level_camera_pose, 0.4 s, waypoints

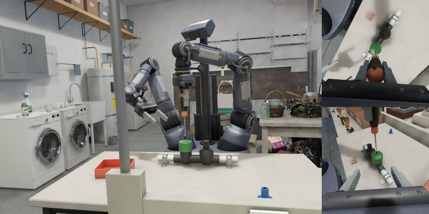R -16 185 1200, 66 53 -53, -63 0 -78, 77. L 95 104 1104, 0 100 1, 27 1 -96, 32. Base. Camera 373, -1 10 99, 100 5 0
R496546550566553447437500422077 L524526526500600501527501404032 B500500500

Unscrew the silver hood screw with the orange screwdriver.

L523526525501600501439501421024
